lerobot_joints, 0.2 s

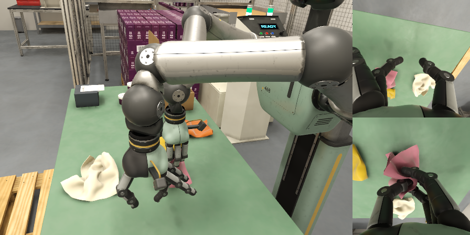R joints 116 -6 -112 79 -69 30 81, 526 86 89, 0 1 -100, -8 100 1, 0, tips 0 -5 142, 23 -11 140, 0 10 150, -23 -13 140. L joints 123 24 -132 69 -76 38 -47, 642 274 149, -1 0 -100, 100 8 -1, 34, tips 0 27 145, 23 -103 129, 0 -25 146, -23 -103 129. Torso joints 654. Base. Camera 708 689 587, -26 -84 -48, -96 27 4
{"right_j1.pos": 115.9, "right_j2.pos": -5.7, "right_j3.pos": -112.4, "right_j4.pos": 78.9, "right_j5.pos": -69.4, "right_j6.pos": 29.8, "right_j7.pos": 80.8, "right_grip.pos": 0, "right_thumb_x.pos": 0.0, "right_thumb_y.pos": -5.3, "right_thumb_z.pos": 141.6, "right_index_x.pos": 23.0, "right_index_y.pos": -11.2, "right_index_z.pos": 139.9, "right_middle_x.pos": 0.0, "right_middle_y.pos": 9.8, "right_middle_z.pos": 149.9, "right_ring_x.pos": -23.0, "right_ring_y.pos": -12.5, "right_ring_z.pos": 140.0, "left_j1.pos": 123.3, "left_j2.pos": 23.7, "left_j3.pos": -131.9, "left_j4.pos": 69.3, "left_j5.pos": -76.4, "left_j6.pos": 37.6, "left_j7.pos": -47.0, "left_grip.pos": 27, "left_thumb_x.pos": 0.0, "left_thumb_y.pos": 26.7, "left_thumb_z.pos": 144.8, "left_index_x.pos": 23.0, "left_index_y.pos": -102.8, "left_index_z.pos": 129.1, "left_middle_x.pos": 0.0, "left_middle_y.pos": -25.3, "left_middle_z.pos": 146.4, "left_ring_x.pos": -23.0, "left_ring_y.pos": -102.7, "left_ring_z.pos": 129.1, "t1.pos": 654.3, "forward.pos": 0.0, "left.pos": 0.0, "turn_left.pos": 0.0}

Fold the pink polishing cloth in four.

{"right_j1.pos": 119.4, "right_j2.pos": -5.9, "right_j3.pos": -112.5, "right_j4.pos": 78.4, "right_j5.pos": -69.9, "right_j6.pos": 33.5, "right_j7.pos": 80.4, "right_grip.pos": 0, "right_thumb_x.pos": 0.0, "right_thumb_y.pos": 13.0, "right_thumb_z.pos": 130.2, "right_index_x.pos": 23.0, "right_index_y.pos": -12.7, "right_index_z.pos": 139.1, "right_middle_x.pos": 0.0, "right_middle_y.pos": -14.8, "right_middle_z.pos": 138.3, "right_ring_x.pos": -23.0, "right_ring_y.pos": -14.3, "right_ring_z.pos": 138.8, "left_j1.pos": 123.4, "left_j2.pos": 23.7, "left_j3.pos": -132.0, "left_j4.pos": 69.2, "left_j5.pos": -76.5, "left_j6.pos": 37.7, "left_j7.pos": -47.1, "left_grip.pos": 27, "left_thumb_x.pos": 0.0, "left_thumb_y.pos": 26.6, "left_thumb_z.pos": 144.9, "left_index_x.pos": 23.0, "left_index_y.pos": -102.7, "left_index_z.pos": 129.1, "left_middle_x.pos": 0.0, "left_middle_y.pos": -25.7, "left_middle_z.pos": 146.5, "left_ring_x.pos": -23.0, "left_ring_y.pos": -102.2, "left_ring_z.pos": 129.2, "t1.pos": 653.0, "forward.pos": 0.1, "left.pos": 0.0, "turn_left.pos": 0.0}
